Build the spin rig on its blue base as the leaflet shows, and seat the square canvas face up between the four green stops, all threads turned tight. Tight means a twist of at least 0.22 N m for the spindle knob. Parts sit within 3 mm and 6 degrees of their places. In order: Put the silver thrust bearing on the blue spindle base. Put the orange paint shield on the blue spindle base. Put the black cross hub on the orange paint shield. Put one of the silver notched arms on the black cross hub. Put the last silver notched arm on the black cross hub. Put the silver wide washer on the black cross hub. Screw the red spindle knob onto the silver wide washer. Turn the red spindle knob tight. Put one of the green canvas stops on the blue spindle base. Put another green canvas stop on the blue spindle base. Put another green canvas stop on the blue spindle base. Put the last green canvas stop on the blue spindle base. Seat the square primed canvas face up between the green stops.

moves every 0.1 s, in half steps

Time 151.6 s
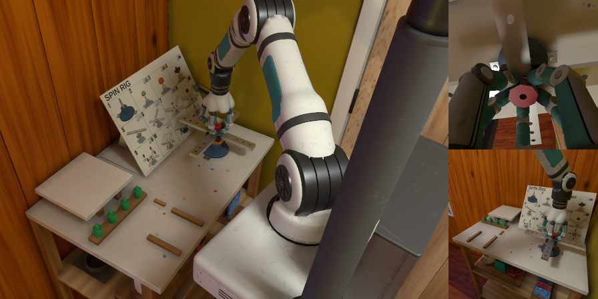C540 R509714536500600500599500486027t500478646i521493646m513517645r487517646l479494646e531584462

R501496498500608500500
R501496498500608500500
R501496498500606500500
R501496498500572500500
R501496498500530500500
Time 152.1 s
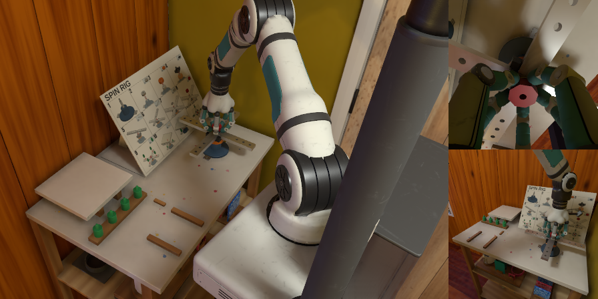C540 R509714536500600500551500414027t500478646i521493646m513517645r487517646l479493646e531584462

Rt500522487i468507479m480478481r520477480l531505480
Rt500516491i475504486m485484487r515483486l524502487
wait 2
Rt500510495i484503492m490490493r510489493l515501493
Rt500502499i497501499m498498499r502498499l503500499
Rt500499500i501500500m500501500r500501500l500500499
Rl500500499
Rm500500499r500500499l500500499
Rt500499500i500499500m500500499l500499500
Rt500496500i503498500m502503500r498503500l497498500
